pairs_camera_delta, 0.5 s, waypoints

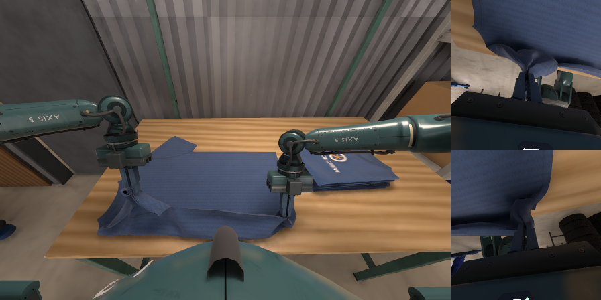R 178 181 451, 0 97 23, 100 -1 1, 4. L -253 104 418, 1 95 30, 100 -2 1, 6. Base. Head 0 43. Camera 1329, 0 -73 -68

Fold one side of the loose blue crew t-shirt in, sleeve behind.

R: position x=+3 y=-4 z=+21 rotation rx=-6.0 ry=+0.0 rz=+0.0 grip=+1 | L: position x=-2 y=-9 z=+48 rotation rx=-1.8 ry=+0.3 rz=+0.3 grip=+1 | base forward=+0 left=+0 turn_left=+0.0
